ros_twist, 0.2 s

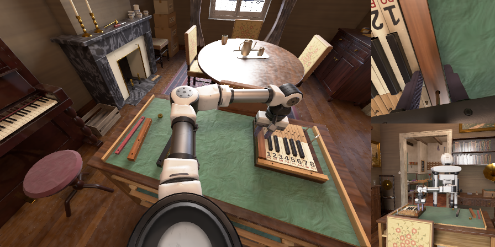R 634 -364 68, 0 0 -100, 31 95 0, 35. Base. Head -1 47. Camera 249 -1 573, 68 -1 -74, -2 -100 0

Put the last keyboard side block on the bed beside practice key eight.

twist: {linear: {x: 0.000, y: 0.000, z: 0.025}, angular: {x: 0.00, y: 0.00, z: 0.00}}
gripper: {position: 0.044}
cmd_vel: {linear: {x: 0.000, y: 0.000}, angular: {z: 0.00}}
head: {pan: 0.00, tilt: 0.00}
